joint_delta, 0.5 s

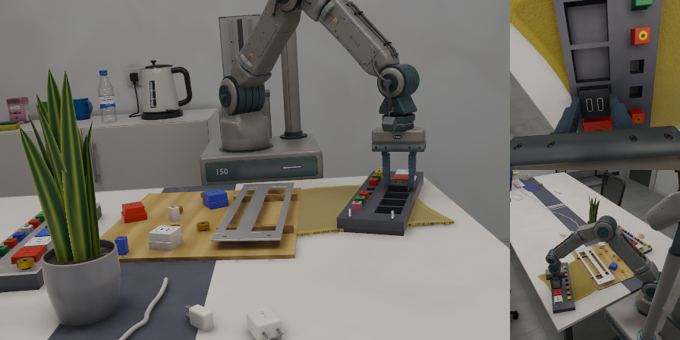R joints -34 42 9 94 -8 45 68, 478 361 46, 0 0 -100, -36 -93 0, 41. Torso joints 430. Base. Camera 1643 87 355, -97 -4 -22, -3 100 -7

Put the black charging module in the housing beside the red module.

R501501501500499499501515 B500500500
